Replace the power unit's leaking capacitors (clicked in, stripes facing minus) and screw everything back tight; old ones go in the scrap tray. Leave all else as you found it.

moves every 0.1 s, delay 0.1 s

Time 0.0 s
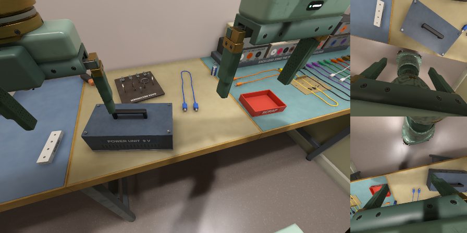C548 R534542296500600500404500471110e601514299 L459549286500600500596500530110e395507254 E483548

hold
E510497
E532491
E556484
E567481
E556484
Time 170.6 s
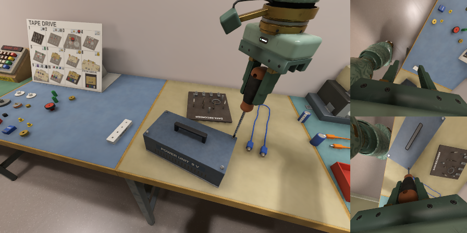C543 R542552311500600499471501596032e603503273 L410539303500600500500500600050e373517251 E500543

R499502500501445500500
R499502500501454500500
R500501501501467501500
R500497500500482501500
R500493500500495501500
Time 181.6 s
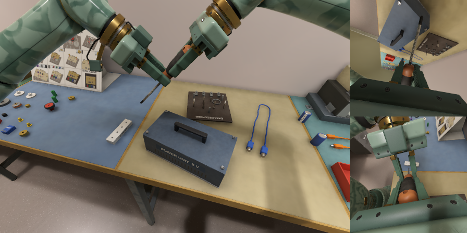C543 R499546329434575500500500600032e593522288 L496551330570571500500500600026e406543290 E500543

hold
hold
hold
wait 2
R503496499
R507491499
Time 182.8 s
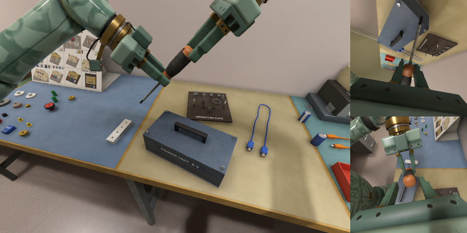C543 R511534329435576500500500600055e597517284 L495552330569573500500500600026e406543290 E500543

R554494484500500488500 L483519518502502516500
R555503482500500485500e525488474 L478523523502503520500
R556507480500500484500e523488474 L476524525502503522500
R557508479500500484500e523491473 L476524526502503523500
R557508479499500484500e521493473 L475524525502503523500
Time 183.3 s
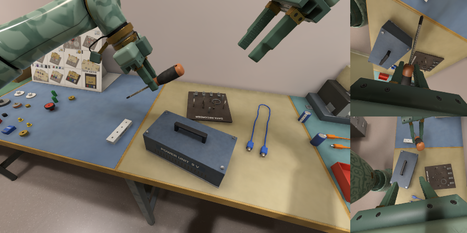C543 R537532322451587501501499600055e610511272 L486562340547588499505499600026e412535292 E500543

R557508480499500484500e519493473 L475524526502503523500
R557508480499499483500 L475526526502503523500
R558508480500499483500 L478532523502503520500
R558508480500500483500 L482541517501503516500
R554507481500500484500 L488548511501502510500
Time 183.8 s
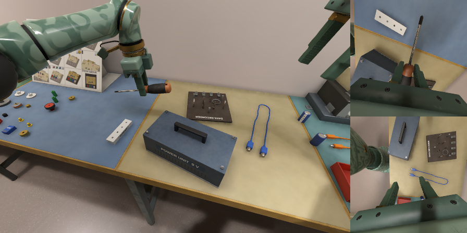C543 R566536312476597500500500600055e621509258 L474576353509600500511499599026e426529296 E500543

R549506482499500485500 L495550505
R539504486499500488500 L499546501
R526502490500500492500e506503490 L500538499500500500500
R514501495500500495500 L500528499
R506501498 L500518499
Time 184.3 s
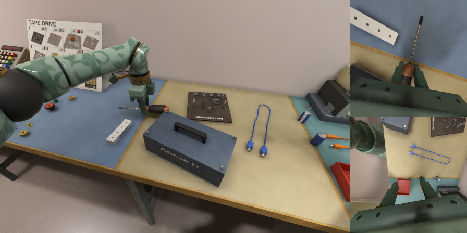C543 R589539303498600500500500600055e627510247 L471601356500600500513500599026e429540298 E500543

L500510499
L500506499
L500504500
hold
hold
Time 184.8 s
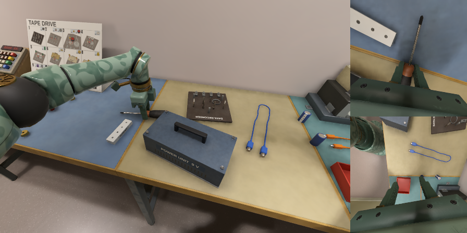C543 R590539303499600500500500600055e627510246 L471606356500600500513500599026e429544298 E500543

hold
L500499499500500500518
hold
hold
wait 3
L500493499
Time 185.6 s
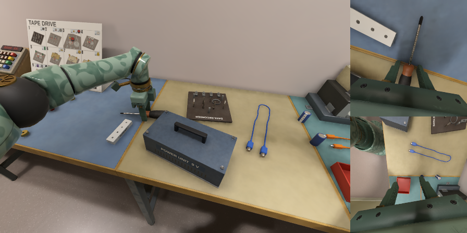C543 R590539303500600500500500600055e627510246 L471606356500600500513500599044e430544298 E500543

L500484499
L500471500
L500462500
L500453500
L501449498500500500496
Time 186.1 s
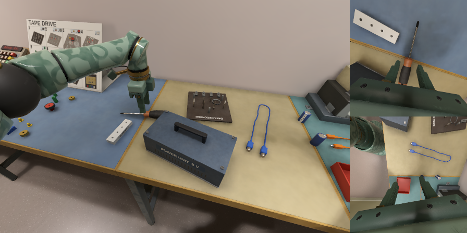C543 R590539303500600500500500600055e627510246 L471596356500600500513500599044e429538297 E500543

L506450492500501500500
L513456485500504500500e502476496
L522470475500507500500e499485497
L530485467500509500500
L534495462500509500500
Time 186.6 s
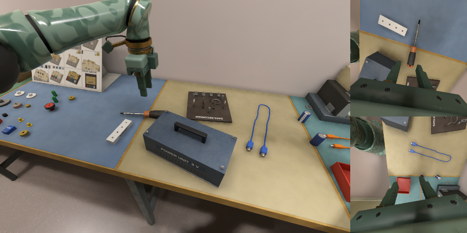C543 R590539303500600500500500600055e627510246 L478573349500600500519500598040e430525296 E500543

L536499460499510500500
L536500460499510500500
L536501460499510500500
L536501461500510500500
L535501461500510500500
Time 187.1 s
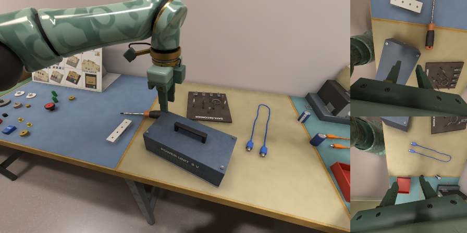C543 R590539303500600500500500600055e627510246 L496572329500600500536500593040e432523295 E500543

L531500465500509500500
L527500470499508499500
L519500479499505499500
L511500487500503500500
hold
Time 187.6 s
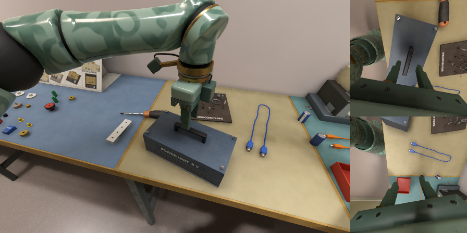C543 R590539303500600500500500600055e627510247 L510573314500600500548500587040e440523296 E500543

hold
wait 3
L500500500
hold
hold
hold
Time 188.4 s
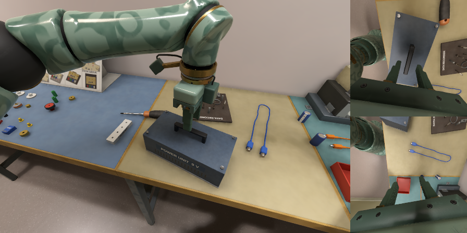C543 R590539303500600500500500600055e627510246 L511573313500600500549500587040e441523296 E500543

L499505499
L499511499500500500490
L499519500e498517504
L499523500e498519504
L500519499
L500512499
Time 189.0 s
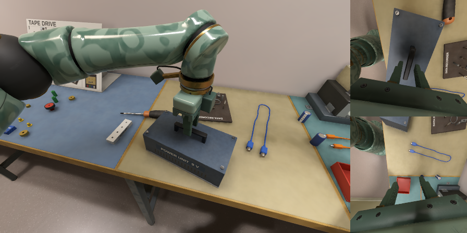C543 R590539303499600500500500600055e627510246 L510580313500600500549500587030e441529297 E500543

hold
hold
hold
L500499499500500500470
hold
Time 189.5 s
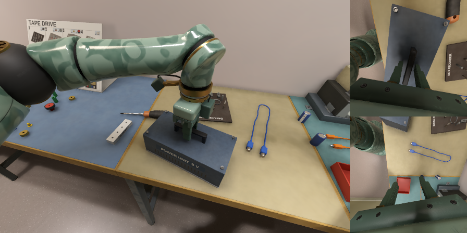C543 R590539303500600500500500600055e627510246 L510583313500600500549500587030e441531297 E500543

L500500500
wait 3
L500497500
L500495500
L500493499
L500492499
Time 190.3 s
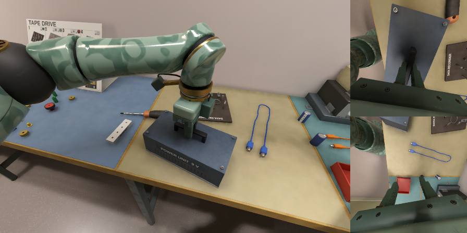C543 R590539303500600500500500600055e627510246 L510583313500600500549500587013e441530297 E500543

hold
L500496499
hold
hold
hold
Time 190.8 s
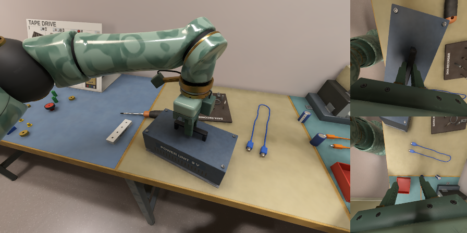C543 R590539303500600500500500600055e627510246 L511581313500600500549500587013e441529297 E500543

hold
L499491500
L499483500
L500471499
L500463499
L499458499
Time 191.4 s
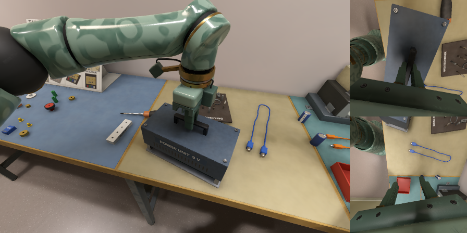C543 R590539303500600500500500600055e627510246 L510573313500600500549500587013e441525296 E500543

L496459500500498500500
L485465505500490500500
L471474511500481500500
L458486516500474500500
L451495518500469500500
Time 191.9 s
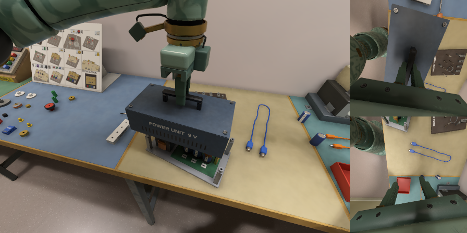C543 R590539303499600500500500600055e627510246 L502556317500600500532500595013e437514293 E500543

L449499519500467500500e459508497
L448500518500467500500
L448500519500467500500
L448500519500467501500
L449500518500467501500
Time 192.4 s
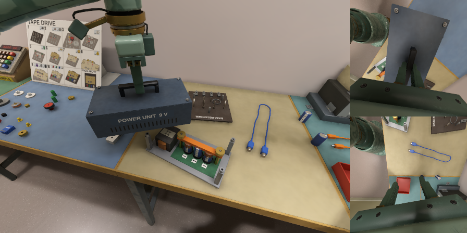C543 R590539303499600500500500600055e627510246 L475555326501600500473501596013e417516290 E500543

L449500518500467500500
L448500519501467500500
L448500519501467500500
L449499519500467501500
L449499519500467501500
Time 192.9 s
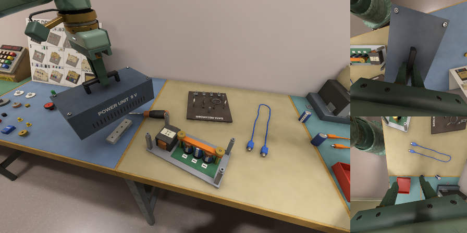C543 R590539303499600500500500600055e627510246 L451556335501600500426500568013e403518284 E500543

L449499519500467500500
L449500519500467500500
L450505518500468500500
L453512517501470501500
L465527513501478501500
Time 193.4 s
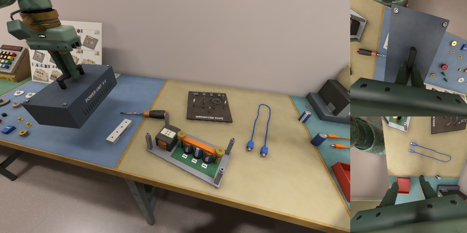C543 R590539303500600500500500600055e627510246 L422559346501600500400501508013e397520281 E500543

L478541508500487501500
L491547503500494500500e491532501
L498543501
L500532499
L501521498
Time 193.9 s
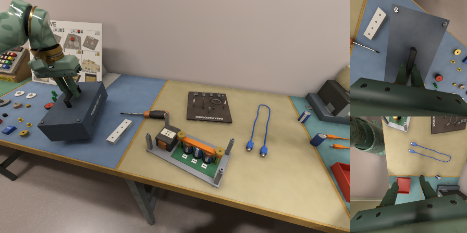C543 R590539303500600500500500600055e627510246 L413580350500600500401500489013e393534281 E500543

L501512499
L501509499500500500522
hold
hold
hold
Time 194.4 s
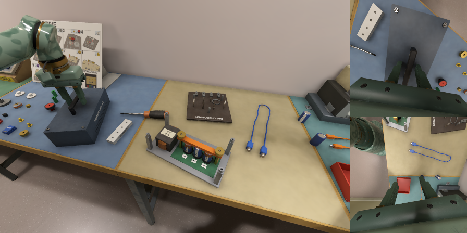C543 R590539303500600500500500600055e627510246 L413586350500600500401500490035e392538281 E500543

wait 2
R495503499500508500483 L500492499
R489507499500518500500 L500483499500501500500
R482512499500528500500 L500469496500504500500
R478515499500535500500 L499458490500510500500
R476516499499540500500 L498456478500522500500
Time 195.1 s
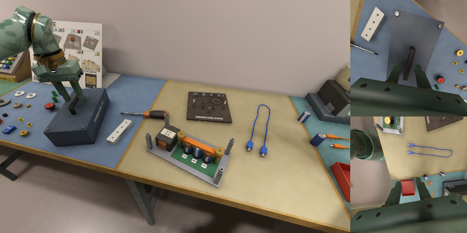C543 R586542303500600500523500597038e627512249 L413580349500600500400500492035e392534281 E500543

R475516498499541500500 L497460466500534500500
R474516499500541500500 L497465460500541500500
R474516499500541500500 L497469458499543500500
R475517499500541501500 L497470457499544501500
R476517499500541501500 L497470457499544500500
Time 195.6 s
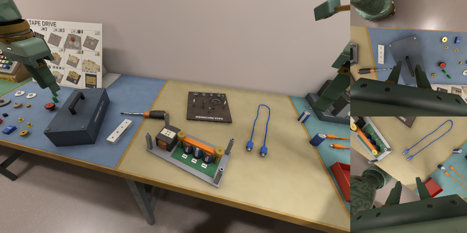C543 R573551303500600500582500558038e625516257 L412560333500600501413500548035e383523270 E500543

R476517499500541500500 L497470457499544500500
R475517499499540500500 L496471457499543500500
R475517499500540500500 L497472459499541500500
R475517499500541500500 L497474464499537500500
R475516499500541500500 L498481474499528500500
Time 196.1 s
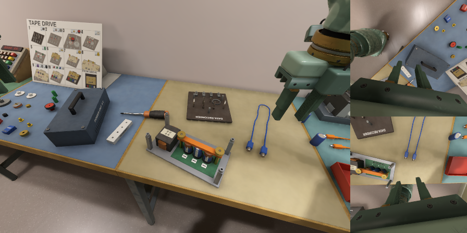C543 R560560303500600500599500489038e620521266 L411545311500600501471499596035e375515254 E500543

R475516499500541501500 L499489484499517500500
R475517500500541501500 L500495492499508500500
R476517500500541500500
R476517499499541500500
R475517499500541500500
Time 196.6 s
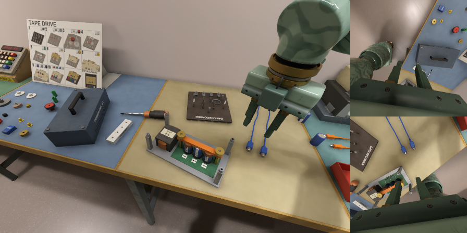C543 R547569303500600500566500425038e613528277 L410539304500600500500500600035e374513248 E500543

R475517499500540500500
R475517499500540500500
R477518499500538500500
R480519499500533500500
R488516499500520501500
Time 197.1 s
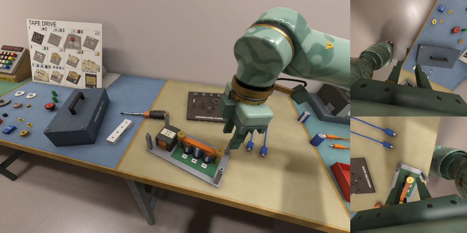C543 R534579302500600500500500400038e603537286 L410539304500600500500500600035e374513249 E500543

R496512500500508501500
R500506500
hold
hold
R500507499500500500495
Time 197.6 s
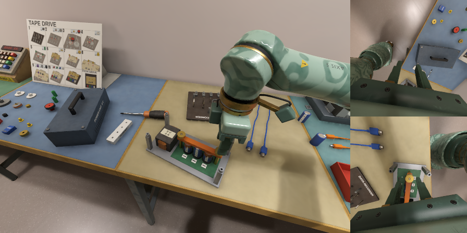C543 R531584302499600500482500402038e600542288 L410539304500600500500500600035e374513249 E500543

R501514498
R501517497
R500514498
R500508498
hold
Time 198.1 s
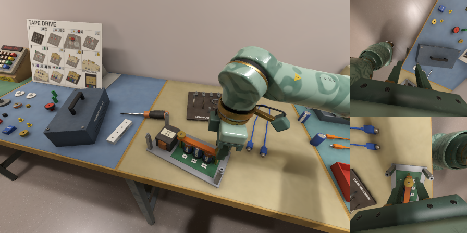C543 R531590302499600500482500402033e601546287 L410539304500600500500500600035e374513249 E500543

hold
R500499500500500500493
hold
R500500500500500500493
R500500499
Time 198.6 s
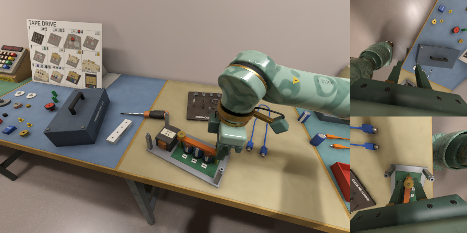C543 R531591302499600500482500402026e601546287 L410539304500600500500500600035e374513249 E500543

R500500499500500500493
hold
R500500499500498500500
R500500500500489500500
R500500500500477500500
R500500500501461500500
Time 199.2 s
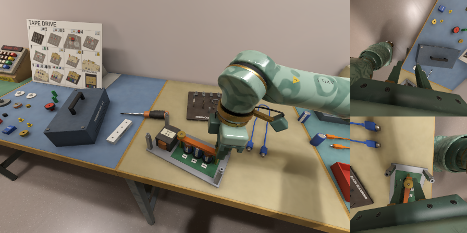C543 R531591302500600500488500401022e601546287 L410539304500600500500500600035e374513249 E500543

R500500500501450500500
R500500499501445500500
R500499499501444500500
R500499499501443500500
R500499499500443500500
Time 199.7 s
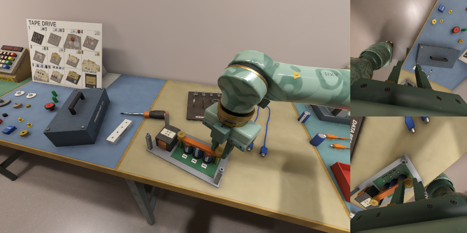C543 R531591302500600500567500426022e602539287 L410539304500600500500500600035e374513248 E500543

R500499499500443500500
R500499499501444500500
R500499499501444500500
R500499499500444500500
R500499499500443500500
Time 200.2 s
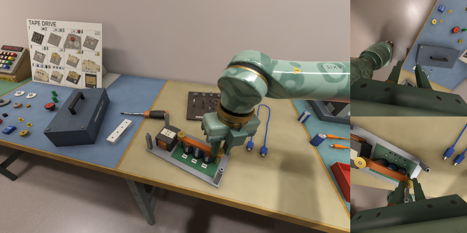C543 R531591302500600500596500528022e602533286 L410539304500600500500500600035e374513249 E500543

R500499499500443500500
R500499499500444500500
R500499499500444500500
R500499500500443500500
R501499500500443500500
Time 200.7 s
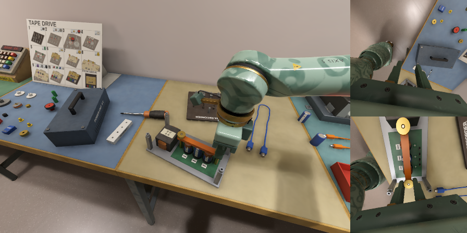C543 R531591302500600500526500597022e601528286 L410539304500600500500500600035e374513249 E500543

R501499500500444500500
R501499500500444500500
R500499500500443500500
R500499500500443500500
R500499500500444500500
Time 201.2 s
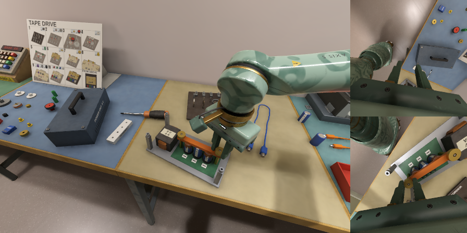C543 R531591302500600500431500572022e600524285 L410539304500600500500500600035e374513249 E500543

R500499500500444500500
R500499500501444500500e500489497
R500499500501445500500
R500499500500454500500
R500499500500467500510
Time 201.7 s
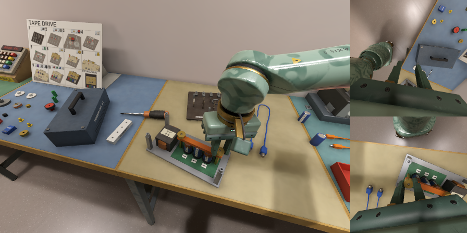C543 R531591301500600500402500482022e599519284 L410539304500600500500500600035e374513249 E500543

R500499500500482500500
hold
R500500500
R500500500500502500500
R500500499500512500500
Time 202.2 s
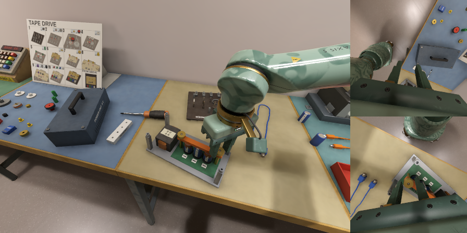C543 R531591302500600500408500460032e599518284 L410539304500600500500500600035e374513249 E500543

R500500499500524500500
R500500499500538500500
R500499500500550500500
R501499500500555500500
R501500499500556500500
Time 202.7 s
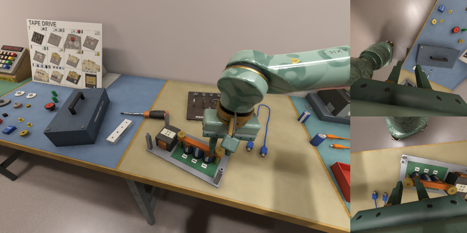C543 R531591302500600500402500521032e599520284 L410539304500600500500500600035e374513249 E500543

R500500499500556500500
R500500499500557500500
R500499500500557500500
R500500500500557500500
R500499500500556500500
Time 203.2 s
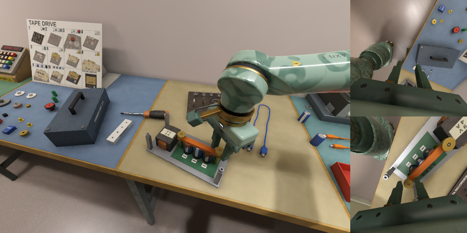C543 R531591302500600500466500594032e600524285 L410539304500600500500500600035e374513249 E500543

R500500499500556500500
R500500499500556500500
R500500499500557500500
R500499499500557500500
R500500499500556500500
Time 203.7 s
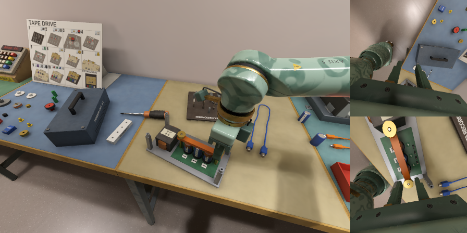C543 R531591302500600499563501578032e601529286 L410539304500600500500500600035e374513249 E500543

R500500499500556500500
R500500500500556500500
R500499500500556500500
R501499500500557499500
R500500499500557499500
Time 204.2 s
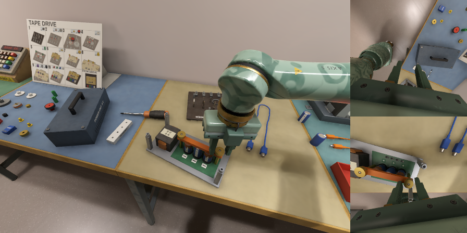C543 R531591302499600500599501488032e602534286 L410539304500600500500500600035e374513249 E500543

R500500499500556500500
R500500499500556500500
R500500500500556500500
R500500500500556500500
R500500499500555500500
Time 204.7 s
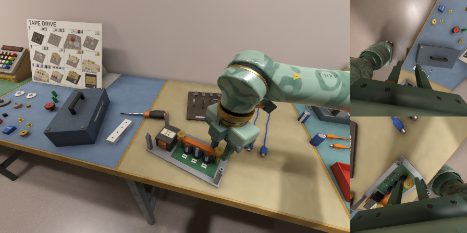C543 R531591302500600500542500409032e602541287 L410539304500600500500500600035e374513249 E500543

R500500499500545500500
R500499499500533500500
R500499499500518500500
hold
hold
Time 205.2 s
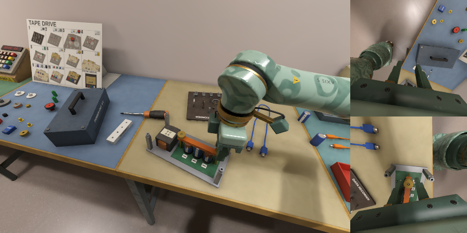C543 R531591302500600500482500402032e601546287 L410539304500600500500500600035e374513249 E500543

hold
R500500500500500500493
hold
R500499500500500500493
hold
hold
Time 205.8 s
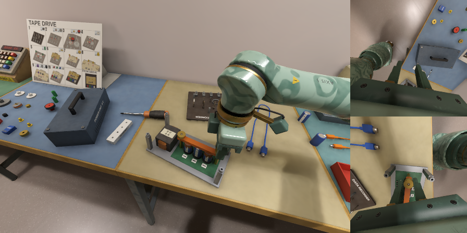C543 R531591302500600500482500402023e601546287 L410539304500600500500500600035e374513249 E500543

hold
R500499499500494500493
R500499499500483500504
R500499499500469500500
R500499499500455500500
R500499500500447500500
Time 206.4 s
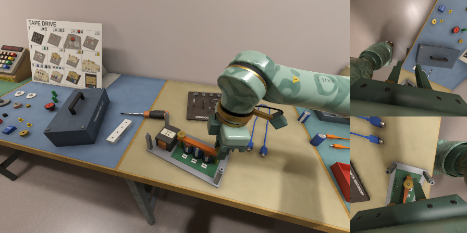C543 R531591302500600500505500400023e601544287 L410539304500600500500500600035e374513249 E500543

R500499500500444500500
R500499500500444500500
R500499500501443500500
R500499500501443500500
R500499500501444500500
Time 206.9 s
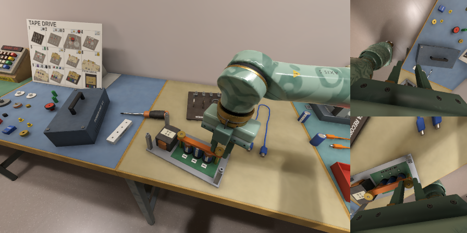C543 R531591302500600500587500450023e602537287 L410539304500600500500500600035e374513249 E500543

R500499500500444500500
R500499500500443500500
R500499500500443500500
R500499500501444500500
R500499500501444501500
